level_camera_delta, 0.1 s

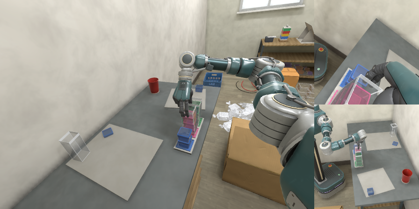R 91 416 546, 11 99 3, -45 7 -89, 57, tips 16 11 124, 24 83 125, 6 83 125, -11 43 56, -22 42 51. Base. Camera 577, -7 56 83, 99 13 0

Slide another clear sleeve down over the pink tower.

R500512501500500501485t501519498i499491499m500490498r500500500l501499501
